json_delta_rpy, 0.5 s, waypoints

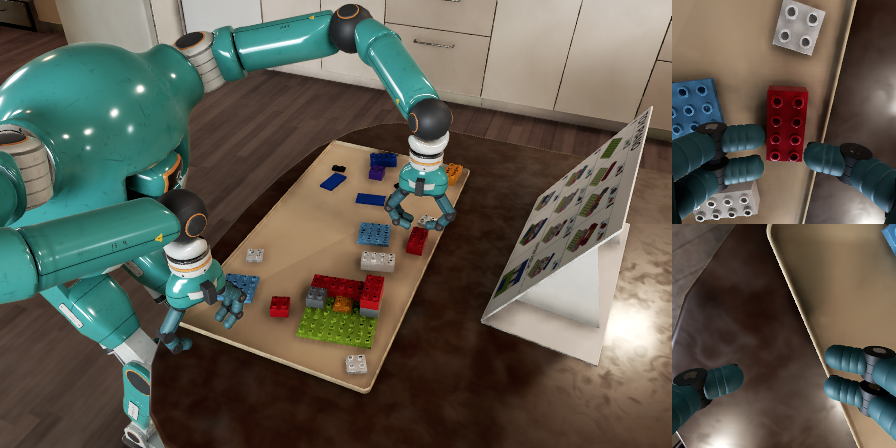R 396 -212 45, 1 -1 -100, 34 94 -1, 53, tips 0 -36 133, 12 34 134, -12 34 134. L 614 188 49, 0 0 -100, 99 11 0, 24, tips 0 21 129, 12 -20 130, -12 -20 130. Base. Camera 832 -648 722, -34 71 -62, 90 43 0

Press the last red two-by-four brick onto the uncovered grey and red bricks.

{"right": {"thumb": {"thumb_x": 0.0, "thumb_y": -0.3, "thumb_z": 0.2}, "index": {"index_x": 0.0, "index_y": 0.3, "index_z": 0.1}, "middle": {"middle_x": 0.0, "middle_y": 0.3, "middle_z": 0.1}}, "left": {"position": {"x": 1.4, "y": 1.4, "z": -20.8}, "rotation": {"roll": 0.1, "pitch": -0.1, "yaw": 0.1}, "grip": 0.20, "thumb": {"thumb_x": 0.0, "thumb_y": 0.2, "thumb_z": 0.0}, "index": {"index_x": 0.0, "index_y": -0.1, "index_z": -0.1}, "middle": {"middle_x": 0.0, "middle_y": 0.1, "middle_z": -0.3}}, "base": {"forward": -0.1, "left": 0.2, "turn_left": 0.0}}
